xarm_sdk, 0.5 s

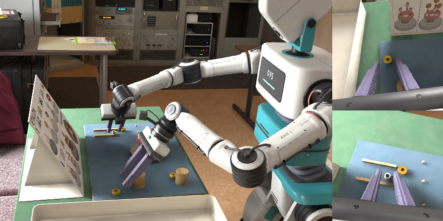R 632 -307 42, 9 -62 -78, -99 -14 0, 31. L 608 109 66, 58 11 -80, 18 -98 0, 43. Base. Camera 689 1236 766, -16 -91 -38, -99 14 7
right.set_servo_cartesian([632.1, -306.8, 42.3, 180.0, -38.7, -82.0])
right.set_gripper_position(204)
left.set_servo_cartesian([608.4, 109.5, 66.1, -179.9, -36.4, 10.3])
left.set_gripper_position(283)
base.move(0.0, 0.0, 0.0)

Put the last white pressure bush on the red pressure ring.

right.set_servo_cartesian([633.0, -314.8, 32.3, 180.0, -39.2, -81.9])
left.set_servo_cartesian([608.2, 109.3, 66.0, -179.9, -36.4, 10.3])
base.move(0.1, 0.0, 0.0)
